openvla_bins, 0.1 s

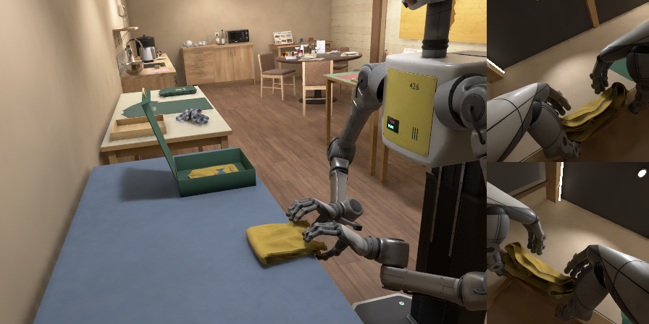R 177 208 1210, -78 57 -25, -40 -77 -50, 61, tips 12 11 134, 25 87 135, 7 88 135, -11 93 132. L 204 246 1107, -90 40 19, 44 84 31, 64, tips 12 -10 134, 24 -91 136, 6 -89 135, -11 -92 132. Base. Camera 649, -7 -93 -36

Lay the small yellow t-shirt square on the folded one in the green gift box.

128 127 128 128 128 128 128 128 129 128 128 127 128 128 127 128 128 127 128 128 128 128 128 128 128 137 128 127 128 128 129 128 128 129 128 128 129 128 128 128 128
